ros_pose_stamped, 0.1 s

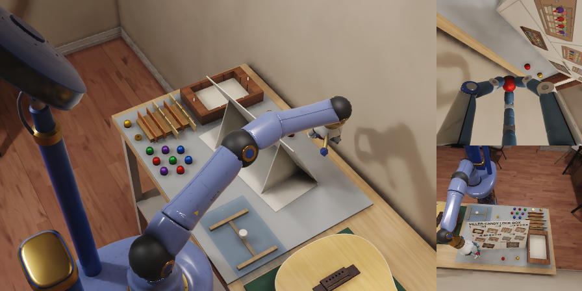R 752 176 182, 27 40 -87, -31 90 32, 20, tips 0 -18 146, 15 9 146, -15 9 146. Base. Camera -175 -678 1441, 36 58 -73, 85 -53 0
pose: {position: {x: 0.7517, y: 0.1762, z: 0.1818}, orientation: {x: -0.131, y: 0.959, z: 0.188, w: 0.166}}
gripper: {position: 0.0199}
thumb: {thumb_x: 0.0000, thumb_y: -0.0181, thumb_z: 0.1463}
index: {index_x: 0.0154, index_y: 0.0094, index_z: 0.1464}
middle: {middle_x: -0.0155, middle_y: 0.0086, middle_z: 0.1462}
base: {forward: 0.0000, left: 0.0000, turn_left: 0.000}

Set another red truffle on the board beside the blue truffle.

pose: {position: {x: 0.7409, y: 0.1808, z: 0.2336}, orientation: {x: -0.147, y: 0.958, z: 0.189, w: 0.158}}
gripper: {position: 0.0050}
thumb: {thumb_x: 0.0000, thumb_y: -0.0089, thumb_z: 0.1422}
index: {index_x: 0.0036, index_y: 0.0014, index_z: 0.1396}
middle: {middle_x: -0.0035, middle_y: 0.0016, middle_z: 0.1402}
base: {forward: 0.0001, left: -0.0001, turn_left: 0.000}
